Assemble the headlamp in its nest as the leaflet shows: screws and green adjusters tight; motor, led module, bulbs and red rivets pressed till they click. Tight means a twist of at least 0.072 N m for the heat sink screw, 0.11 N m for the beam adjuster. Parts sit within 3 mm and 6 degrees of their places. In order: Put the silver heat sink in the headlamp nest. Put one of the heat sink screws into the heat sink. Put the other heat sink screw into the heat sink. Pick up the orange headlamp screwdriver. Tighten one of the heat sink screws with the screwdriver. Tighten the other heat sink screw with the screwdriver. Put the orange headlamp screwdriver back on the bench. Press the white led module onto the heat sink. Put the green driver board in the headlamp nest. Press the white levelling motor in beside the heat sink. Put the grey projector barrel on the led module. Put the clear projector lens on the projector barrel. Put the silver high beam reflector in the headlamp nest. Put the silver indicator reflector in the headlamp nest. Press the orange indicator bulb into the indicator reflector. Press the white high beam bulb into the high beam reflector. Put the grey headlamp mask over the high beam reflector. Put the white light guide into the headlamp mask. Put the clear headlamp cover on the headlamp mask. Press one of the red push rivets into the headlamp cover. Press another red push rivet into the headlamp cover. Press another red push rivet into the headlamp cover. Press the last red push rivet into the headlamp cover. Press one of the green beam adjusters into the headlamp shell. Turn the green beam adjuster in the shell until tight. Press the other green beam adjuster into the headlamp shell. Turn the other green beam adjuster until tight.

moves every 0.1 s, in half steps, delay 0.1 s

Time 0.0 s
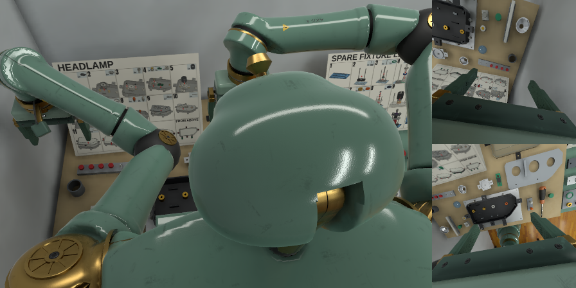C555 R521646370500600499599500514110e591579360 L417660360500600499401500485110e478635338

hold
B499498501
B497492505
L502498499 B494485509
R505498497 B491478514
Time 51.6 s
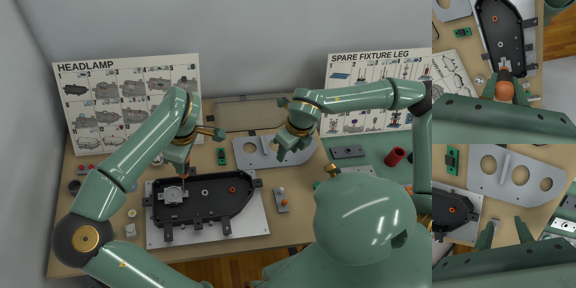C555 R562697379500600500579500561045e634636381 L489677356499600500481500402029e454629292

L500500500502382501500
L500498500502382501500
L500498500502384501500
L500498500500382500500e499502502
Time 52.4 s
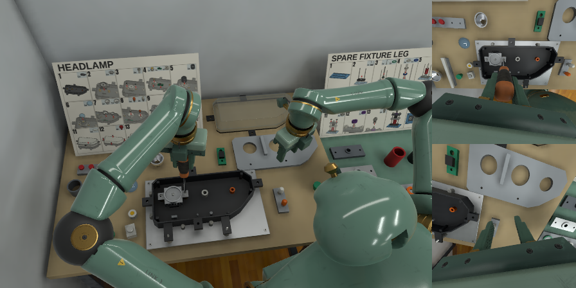C555 R562697379500600500580500561045e634636381 L489677356500600500600500502029e453632294

L501498498500380500500
L501498498500382500500
L501500498500382500500e498506501
L500498500502382501500
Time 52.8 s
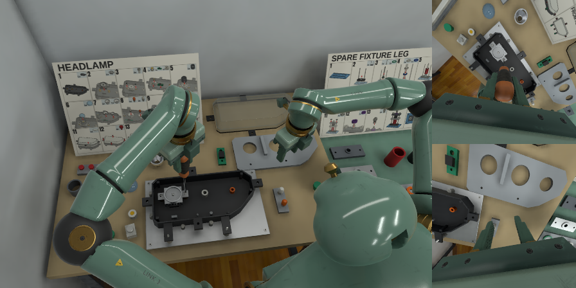C555 R562697379500600500580500561045e634636381 L489677356501600500551500586029e452635294

L498498499499388502500
L499498498500414500500
L501498498500444500500
L501500498500458500500
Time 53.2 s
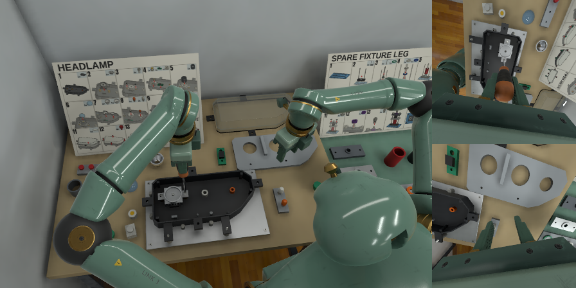C555 R562697379500600500579500561045e634636381 L489677356501600500485500599029e452636295

L502498499500462500500
L501498498500462500500
L501500498500464500500
L501508498500478500500
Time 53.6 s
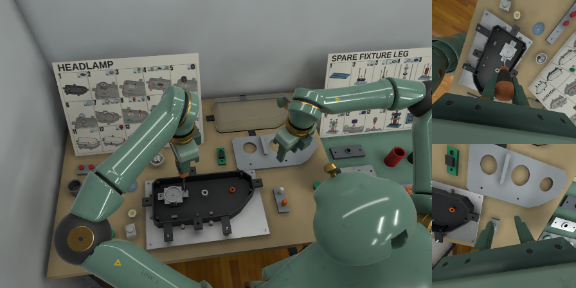C555 R562697379500600500580500561045e634636381 L489677356500600500456500590029e452637295

L501514498500500500500
L501510498500548500500
L502508501501594498500
L502506501499616498500
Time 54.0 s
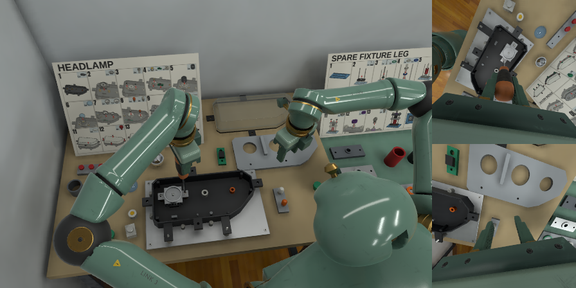C555 R562697379500600500579500561045e634636381 L489678356500600500460500592029e451637295

L502506501499622498500
L502506501499622498500
L502506499499620498500
L502506499499620498500
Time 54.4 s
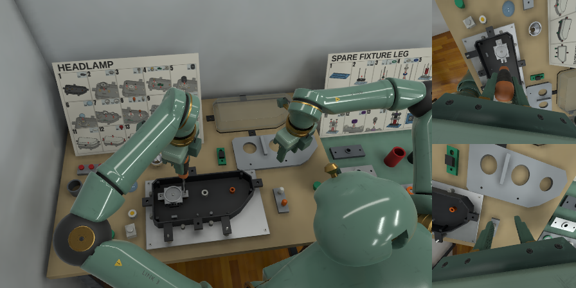C555 R562697379500600500580500561045e634637381 L489678356500600500545500589029e452635295

L502506499498620499500
L503506497498620499500e504488495
L501506496499618498500
L501506496496620499500
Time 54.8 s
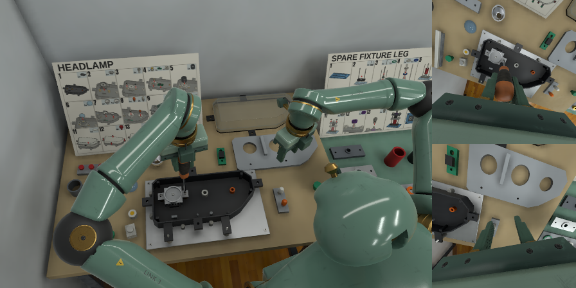C555 R562697379500600500579500561045e634636381 L489678356499600500598501521029e453633294

L501506498496620499500
L501506498496620499500
L499506496498620499500
L499506496498620499500
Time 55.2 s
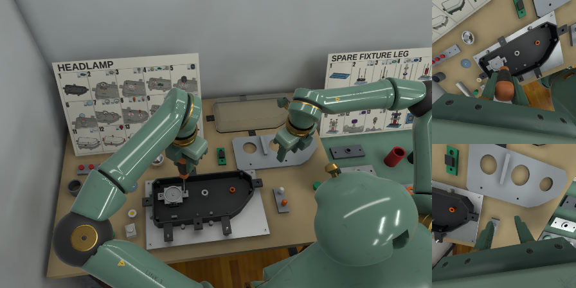C555 R562697379500600500580500561045e634636381 L489678356500600500577500437029e453632293

L499506498496620499500
L499506498496620501500
L499506498498622501500
L497506497498622499500
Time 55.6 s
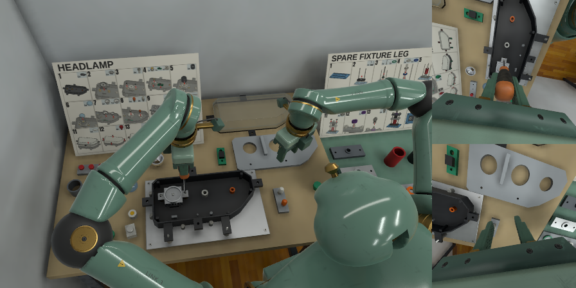C555 R562697379500600500580500561045e634636381 L489679356500600500488500401029e454630292

L496506499498620499500
L498506499498618501500
L498506499499612502500
L498506499500572500500
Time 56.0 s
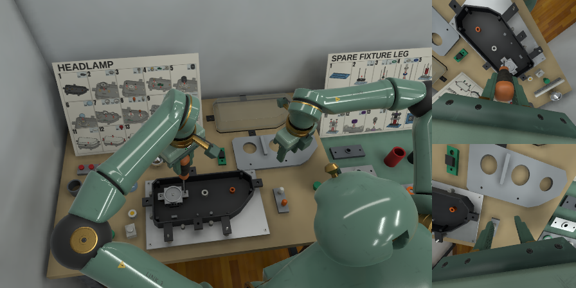C555 R562697379500600500579500561045e634636381 L489679355500600500415500447029e454630292

L498506499500526500500
hold
hold
L498496499
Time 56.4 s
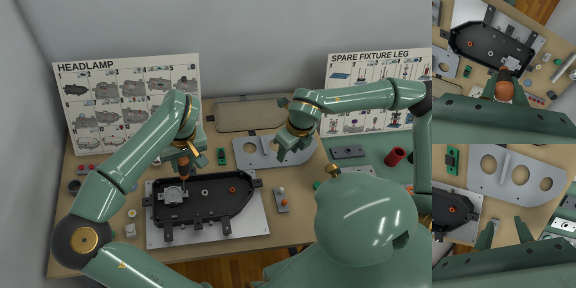C555 R562697379500600500580500561045e634636381 L489679355500600500406500465029e454630292

L498490499500492500500
L501488498500452500500
L503492497501408502500e504494499
L502498499501386502500e504496501
